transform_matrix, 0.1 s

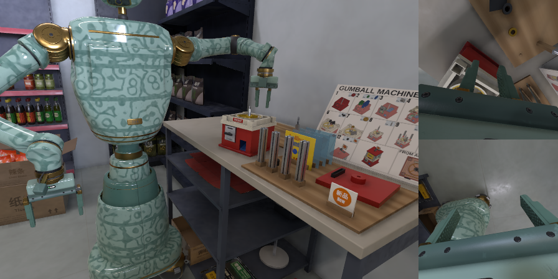R 359 -293 706, 0 0 -100, 0 -100 0, 110. L 332 507 988, 0 -1 -100, 80 61 0, 34. Base. Camera 1113 -237 1143, -82 50 -29, 52 86 3
right matrix: 1.000 0.000 -0.001 0.359 0.000 -1.000 0.001 -0.293 -0.001 -0.001 -1.000 0.706; gripper: 0.110
left matrix: -0.606 0.796 0.001 0.332 0.795 0.606 -0.006 0.507 -0.005 -0.003 -1.000 0.988; gripper: 0.034
base: 0.000 0.000 0.000

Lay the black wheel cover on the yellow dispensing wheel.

right matrix: 1.000 0.000 0.000 0.359 0.000 -1.000 0.000 -0.293 0.000 0.000 -1.000 0.706
left matrix: -0.747 0.665 -0.007 0.311 0.665 0.747 -0.003 0.556 0.003 -0.007 -1.000 0.986
